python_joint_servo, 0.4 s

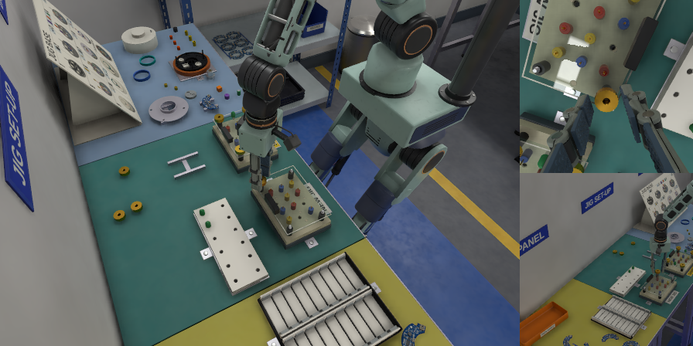R joints 9 28 19 118 -15 36 -106, 449 52 88, 0 0 -100, 81 58 0, 37. Torso joints 353. Base. Camera 724 527 756, -32 -56 -77, -87 49 0
arm.servo_j([0.158, 0.487, 0.330, 2.064, -0.256, 0.626, -1.846])
arm.gripper.move(0.037)
torso.move(0.353)
base.move(0.000, 0.000, 0.000)

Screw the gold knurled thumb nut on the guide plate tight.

arm.servo_j([0.235, 0.502, 0.422, 2.062, -0.329, 0.641, -2.148])
arm.gripper.move(0.000)
